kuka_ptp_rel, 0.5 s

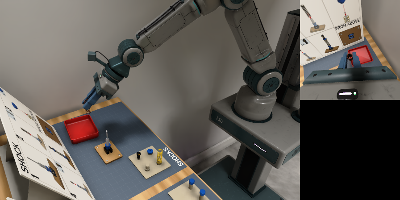R joints 23 28 3 98 -2 13 2, 682 -232 1007, 63 -22 -75, -34 -94 -1, 16. Torso joints 480. Base. Camera 942 448 1517, -50 -65 -57, -81 59 4

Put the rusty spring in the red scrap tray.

PTP_REL {A1 2.82, A2 9.80, A3 -0.90, A4 -3.40, A5 0.44, A6 -6.23, A7 -0.26}
GRIP(11.8)
